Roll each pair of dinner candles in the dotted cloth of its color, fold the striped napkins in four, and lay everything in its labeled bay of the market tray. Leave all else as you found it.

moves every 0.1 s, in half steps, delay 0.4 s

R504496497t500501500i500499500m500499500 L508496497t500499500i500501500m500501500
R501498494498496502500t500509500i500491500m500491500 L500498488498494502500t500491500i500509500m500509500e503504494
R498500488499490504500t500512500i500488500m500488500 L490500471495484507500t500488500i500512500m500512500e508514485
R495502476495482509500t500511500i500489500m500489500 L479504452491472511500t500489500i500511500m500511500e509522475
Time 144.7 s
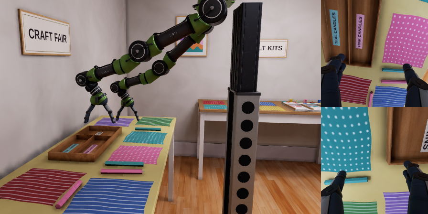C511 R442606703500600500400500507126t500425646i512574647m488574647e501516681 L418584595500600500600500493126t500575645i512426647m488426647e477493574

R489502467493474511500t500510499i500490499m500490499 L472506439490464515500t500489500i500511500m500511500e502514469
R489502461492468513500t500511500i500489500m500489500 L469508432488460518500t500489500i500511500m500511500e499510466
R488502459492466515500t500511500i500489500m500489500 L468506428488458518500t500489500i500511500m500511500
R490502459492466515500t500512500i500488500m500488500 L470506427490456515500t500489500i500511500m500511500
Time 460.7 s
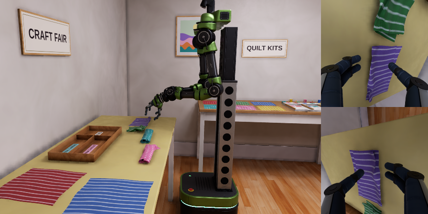C511 R484613811456590503589544492046t500467646i512531646m488531646e599559848 L480614759457590503410456504062t500541646i512461646m488461647e599557723

R499494522497504496500 L493500507503486495500
R497492537497506494500 L488500514507476491500
R495492547497508494500 L482500517510466488500
R496490553497510492500 L481500519512462486500
R496490557495510493500 L479498519512460486500
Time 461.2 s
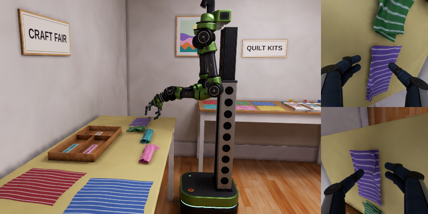C511 R484613811456590503589544492046t500467646i512531646m488531646e599559848 L480613759457590503410457504062t500541646i512461646m488461647e598557723

R496490557495510493500 L481500519512460484500
R494490557497510492500 L481498521512460484500
R494490555497510492500 L481500521512458484500
R494488555497510492500 L479500521512460484500
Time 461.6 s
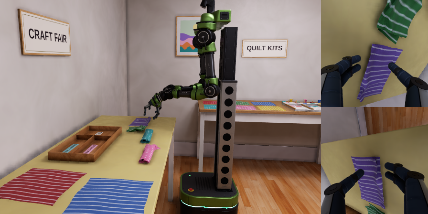C511 R483612818460591503591540487046t500467646i512531646m488531646e601559847 L477614762462593501408463485062t500541646i512461646m488461647e591559725

R496488557497510492500 L479502521512460484500
R496488557497510492500 L479502523512460484500
R496490555497510492500 L481502525510458486500
R494490555497510492500 L482504527508458487500
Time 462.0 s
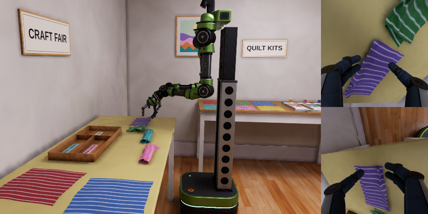C511 R482611828464593503591536481046t500468646i512531646m488531646e601559845 L474614765471596500412473461062t500541646i512461646m488461647e581560730

R495490551497510492500 L482506529506458487500
R494490545497508494500 L481508533505458489500
R499494535497506494500 L481510535503458490500
R499494522 L481510537503456490500
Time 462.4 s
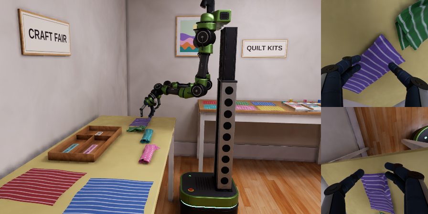C511 R481609839470595502592530474046t500468646i512531646m488531646e599559843 L470615770481598501424486436062t500541646i512461646m488461647e567559738

R500496512 L481510537503456490500
R501498504500502500500 L483510537503456492500
L483512535503458492500
L485514535505456491500
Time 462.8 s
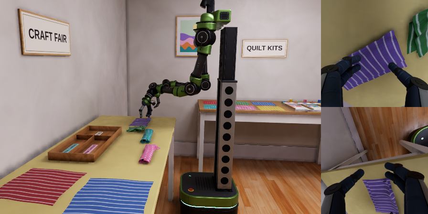C511 R480608847473596501592526469046t500468646i512531646m488531646e597559842 L466617776488599499442492419062t500541646i512461646m488461647e555555746

L484516531505456489500
L486520528505458489500
L487530524503468492500
L491540522501478496500
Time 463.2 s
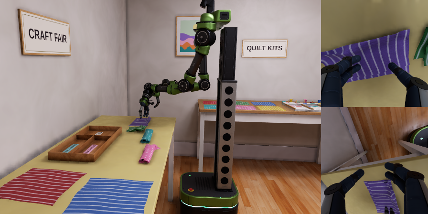C511 R480608848474596501591525468046t500468646i512531646m488531646e597559842 L464619781493600498462496407062t500541646i512461646m488461647e546551752

L494540515
L497532510
L501518504
hold
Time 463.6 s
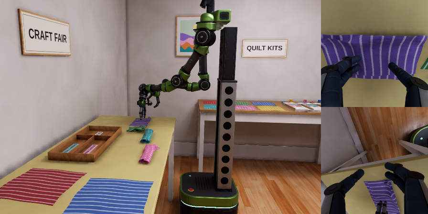C511 R480608848474596502591525468046t500468646i512531646m488531646e597559842 L461623787499600500486499401062t500541646i512461646m488461647e534543760

hold
hold
Li500499501
Lt500496500i500504501m500504501
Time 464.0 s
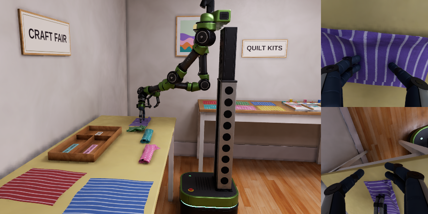C511 R480608848474596502591525468046t500468646i512531646m488531646e597559842 L460629789500600500491500400062t500541646i512461646m488462646e528538764

Lt500495500i500505500m500505500
Lt500495500i500505500
Lt500495500i500505500m500505500
Lt500495500i500505500m500505500
Lt500495500i500505500m500505500
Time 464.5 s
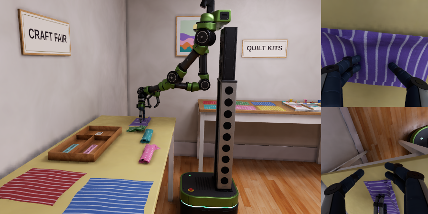C511 R480608848474596502591525468046t500468646i512531646m488531646e597559842 L460629789500600500491500400061t500540646i512462646m488462646e528538764

Lt500495500i500505500m500505500
Lt500495500i500505500m500505500
Lt500495500i500505500m500505500
Lt500495500i500505500m500505500
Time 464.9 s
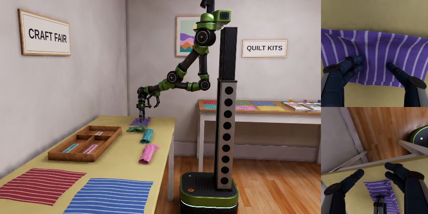C511 R480608848474596502591525468046t500468646i512531646m488531646e597559842 L460629789500600500491500400051t500535646i512467646m488467646e528538764

Lt500495500i500505500m500505500
Lt500495500i500504500m500505500
Lt500495500i500504500m500505500
Lt500495500i500504500m500505500
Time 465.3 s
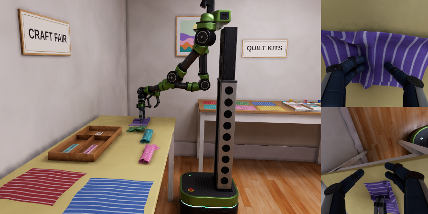C511 R480608848474596502591525468046t500468646i512531646m488531646e597559842 L460629789499600500491500400040t500529646i512472646m488473646e528538764

Lt500495500i500504500m500505500
Lt500495500i500504500m500504500
Lt500495500i500504500m500504500
Lt500495500i500504500m500504500
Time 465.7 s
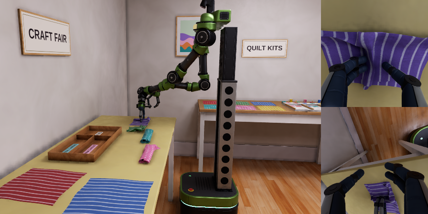C511 R480608848474596502591525468046t500468646i512531646m488531646e597559842 L460629789499600500491500400031t500525646i512476646m488477646e528537764

Lt500495500i500504500m500504500
Lt500495500i500504500m500504500
Lt500495500i500504500m500504500
Lt500495500i500504500m500504500
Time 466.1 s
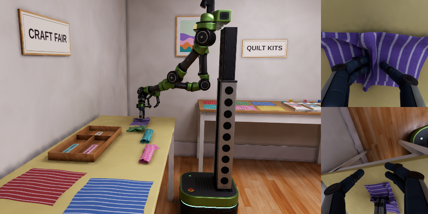C511 R480608848474596502591525468046t500468646i512531646m488531646e597559842 L460629789499600500491500400021t500520645i512481646m488482646e528537764

Lt500495500i500504500m500504500
Lt500495500i500504500m500505500
Lt500499500i500505500m500505500
Lt500501500i500505500m500505500
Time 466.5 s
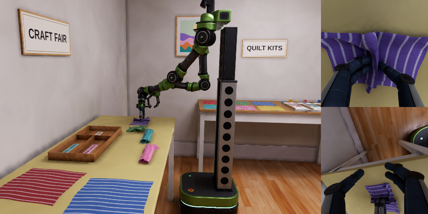C511 R480608848474596502591525468046t500468646i512531646m488531646e597559842 L460629789499600500491500400011t500514645i512485646m488486646e528537764

Li500505500m500506500
Li500506500m500506500
Li500506500m500506500
Li500506499m500507499
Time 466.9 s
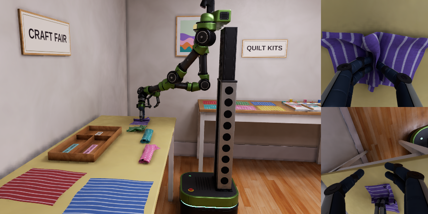C511 R480608848474596502591525468046t500468646i512531646m488531646e597559842 L460629789499600500491500400004t500512646i512490647m488491647e528537764

Li500507499
Lt500495498i500504498m500504498
Lt500490496i500507496m500507496
Lt500485494i500510495m500511495
Lt500485494i500511495m500512495
